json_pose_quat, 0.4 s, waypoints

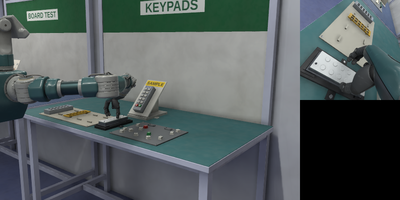R 529 -192 877, 2 1 -100, 1 100 1, 57, tips 15 11 125, 24 82 125, 6 83 125, -10 40 65, -22 39 60. Base. Camera -648 -1428 1300, 76 63 -20, 64 -77 0
{"arm": {"position": [0.529, -0.192, 0.877], "rotation": [0.012, 0.004, 1.000, 0.006], "gripper": 0.057, "thumb": [0.015, 0.011, 0.125], "index": [0.024, 0.082, 0.125], "middle": [0.006, 0.083, 0.125], "ring": [-0.010, 0.040, 0.065], "little": [-0.022, 0.039, 0.060]}, "base": [0.000, 0.000, 0.000]}

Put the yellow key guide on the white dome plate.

{"arm": {"position": [0.529, -0.044, 0.889], "rotation": [0.006, 0.003, 1.000, 0.007], "index": [0.024, 0.083, 0.125], "ring": [-0.010, 0.040, 0.066], "little": [-0.021, 0.039, 0.060]}}
